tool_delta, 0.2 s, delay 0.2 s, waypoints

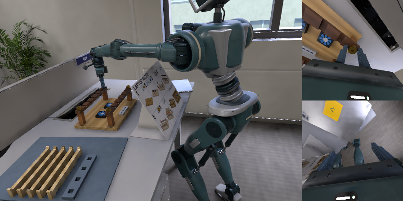R 213 396 1395, 0 100 0, 76 0 64, 110. L -353 475 1296, 0 100 0, -20 0 98, 32. Base. Camera 605, -4 43 90, 100 9 0

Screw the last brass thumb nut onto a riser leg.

R500500500 L500500501500500390500 B500500500
